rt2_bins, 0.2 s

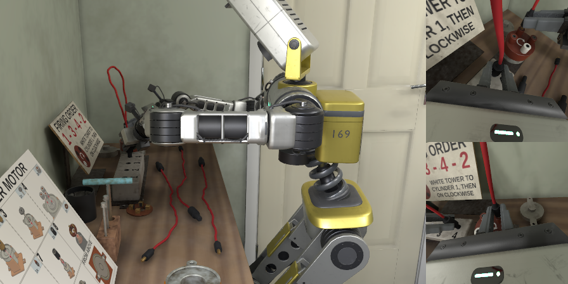R 583 -299 934, 85 38 -36, 41 -91 0, 15. L 545 -163 902, 51 -63 -59, -78 -63 0, 21. Base. Camera 178 1226 1351, 7 -95 -29, -100 -7 0

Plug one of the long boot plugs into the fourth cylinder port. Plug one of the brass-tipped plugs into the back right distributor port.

0 129 128 119 127 129 128 255 129 129 116 129 129 128 255 128 128 128
